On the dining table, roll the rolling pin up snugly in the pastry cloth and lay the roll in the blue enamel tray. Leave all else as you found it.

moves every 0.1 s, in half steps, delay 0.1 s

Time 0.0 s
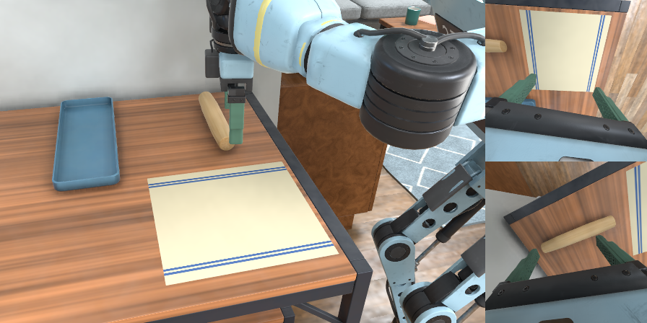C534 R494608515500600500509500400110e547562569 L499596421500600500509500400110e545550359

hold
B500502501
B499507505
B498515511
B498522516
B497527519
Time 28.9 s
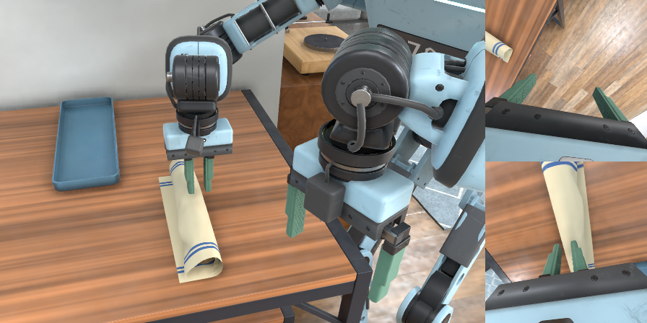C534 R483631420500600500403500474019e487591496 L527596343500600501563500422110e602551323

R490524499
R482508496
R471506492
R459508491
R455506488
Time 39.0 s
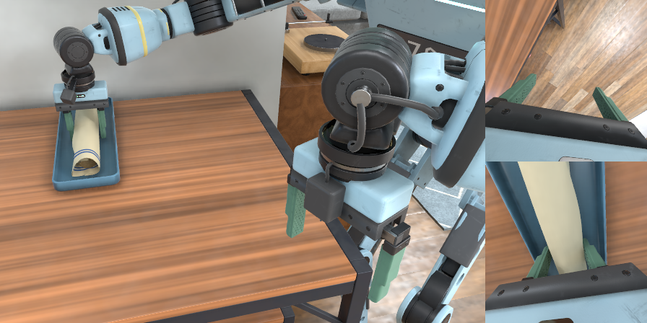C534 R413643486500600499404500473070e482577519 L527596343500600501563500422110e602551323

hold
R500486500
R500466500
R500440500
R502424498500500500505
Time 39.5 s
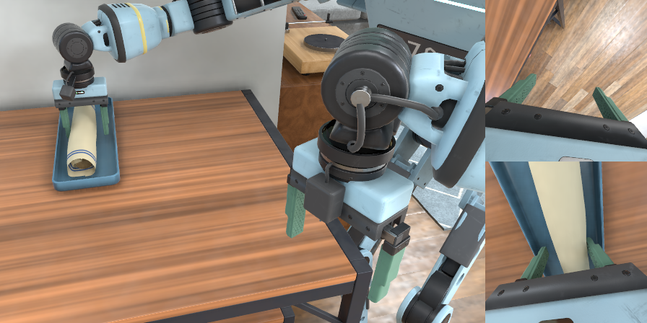C534 R413638486500600499404500474071e482574521 L527596343500600501563500422110e602551323

R515424492
R533434478500500500512
R555450463
R575462449500500498511
R584470440e507496521
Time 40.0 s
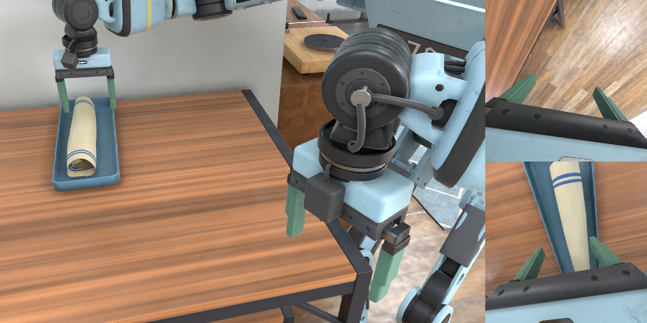C534 R422620480499600499404499473094e483571528 L527596343500600501563500422110e602551323

R586472441500500498512
R586472441
R582472442
R553482463
R520494484
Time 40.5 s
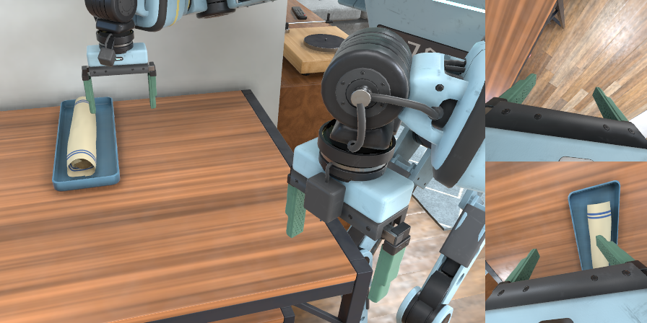C534 R444613464499600500404499473110e484571529 L527596343500600501563500422110e602551323

R502502498
R500502500
R500500500500500500500
hold
hold
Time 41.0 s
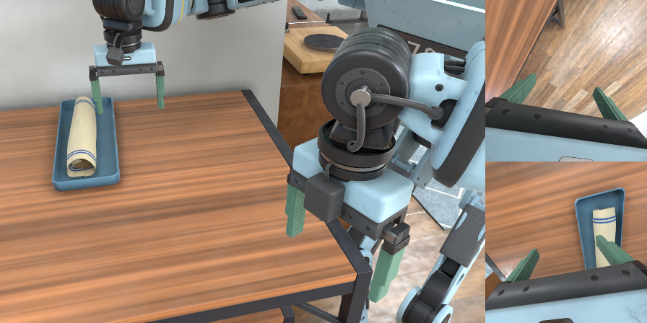C534 R445612464500600500404500473110e484571529 L527596343500600501563500422110e602551323

hold
hold
hold
hold
hold
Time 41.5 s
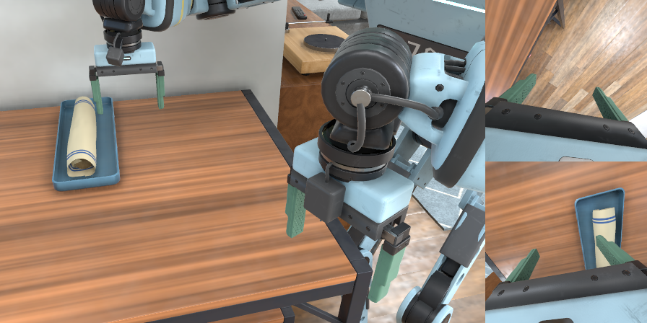C534 R445612464500600500404500473110e484571529 L527596343500600501563500422110e602551323

done
